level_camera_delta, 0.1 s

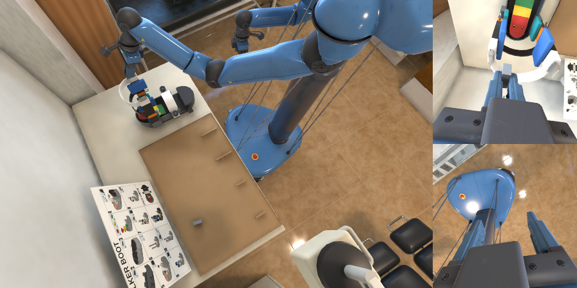R 107 1018 840, 0 100 0, -18 0 98, 72. L -342 791 578, -30 94 -16, 48 0 -88, 13. Base. Camera 1121, -1 94 34, 100 1 0

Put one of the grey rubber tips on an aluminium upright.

R500500500500500500500 L497502504500500500487 B500500500
